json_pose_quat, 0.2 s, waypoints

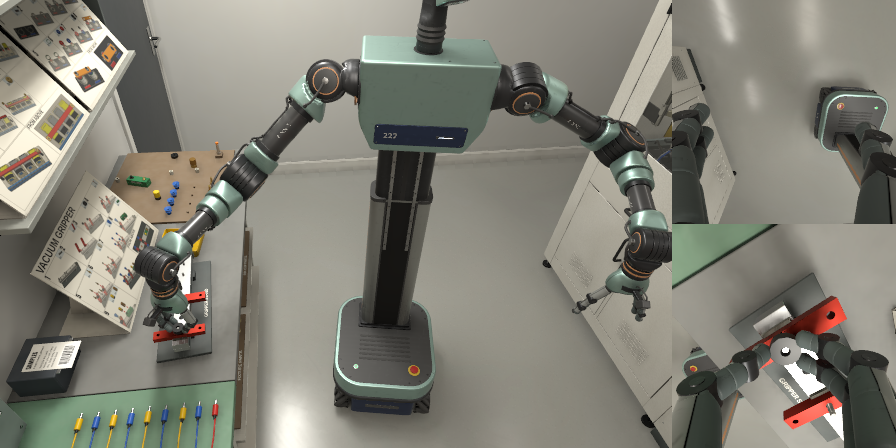R 483 -584 98, -3 -5 -100, -22 -97 5, 21, tips 0 -20 145, 12 18 146, -12 18 146. L 378 502 138, 0 0 -100, 0 -100 0, 126, tips 0 75 145, 12 -74 147, -12 -74 147. Base. Camera 1123 -143 1046, -75 -5 -66, -7 100 1
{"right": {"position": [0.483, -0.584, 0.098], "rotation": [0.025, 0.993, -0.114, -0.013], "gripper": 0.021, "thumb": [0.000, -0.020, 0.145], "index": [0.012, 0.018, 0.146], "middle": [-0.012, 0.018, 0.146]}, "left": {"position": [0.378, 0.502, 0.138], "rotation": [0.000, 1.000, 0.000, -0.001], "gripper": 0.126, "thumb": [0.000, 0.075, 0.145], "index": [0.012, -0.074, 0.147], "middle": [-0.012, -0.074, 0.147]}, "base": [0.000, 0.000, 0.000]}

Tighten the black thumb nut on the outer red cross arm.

{"right": {"position": [0.484, -0.586, 0.099], "rotation": [0.023, 0.930, -0.367, -0.016], "gripper": 0.006, "thumb": [0.000, -0.010, 0.141], "index": [0.012, 0.011, 0.144], "middle": [-0.012, 0.008, 0.143]}, "left": {"rotation": [0.001, 1.000, 0.000, -0.001]}, "base": [0.000, 0.000, 0.001]}
